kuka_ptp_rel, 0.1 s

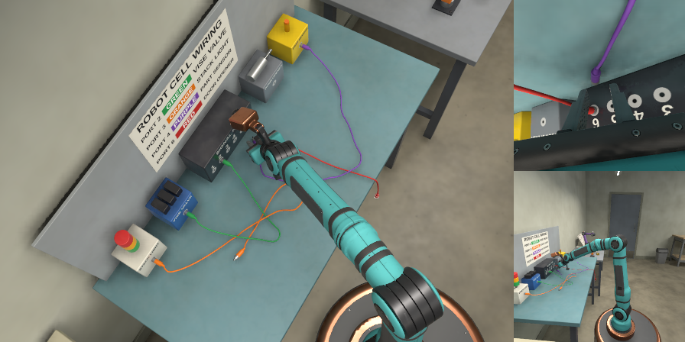R joints 30 4 114 12 16 -16, 723 -360 860, 66 -30 -69, 42 91 -1, 32. Camera 236 185 2381, 26 -28 -92, -87 -48 -10

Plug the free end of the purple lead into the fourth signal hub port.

PTP_REL {A1 -0.02, A2 0.23, A3 0.30, A4 0.64, A5 -0.52, A6 -0.65}
